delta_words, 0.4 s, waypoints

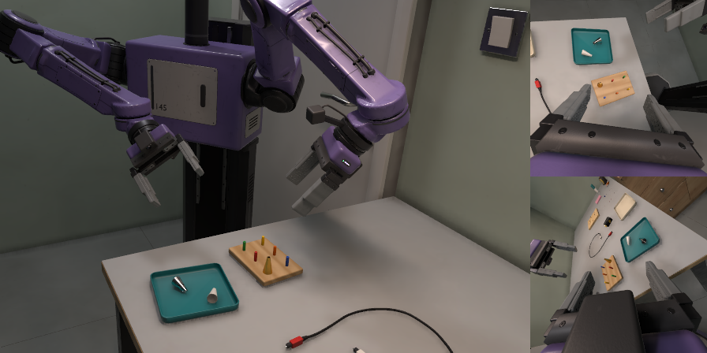R -149 393 854, 55 43 -72, -77 59 -23, 94. L 84 363 789, -59 80 6, -7 -12 99, 94. Camera 527, 3 39 92, 100 -7 0

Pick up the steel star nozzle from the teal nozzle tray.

R right 0 tipaway 0 L left 147 down 77 near 59 tipnear 9 cw 38 tipright 21
